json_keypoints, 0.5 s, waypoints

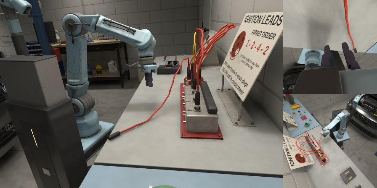R 142 -377 130, -17 -9 -98, -68 -71 18, 29. Base. Camera -602 -761 409, 81 46 -37, 46 -88 -9
{"arm": {"points": [162.0, -366.7, 247.5, 158.2, -359.7, 125.2, 124.8, -394.8, 134.2]}, "base": [0.0, 0.0, 0.000]}

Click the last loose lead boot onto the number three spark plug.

{"arm": {"points": [38.7, -375.3, 194.4, -13.5, -329.8, 93.3, -34.6, -374.3, 96.2]}, "base": [-0.2, -0.1, 0.000]}
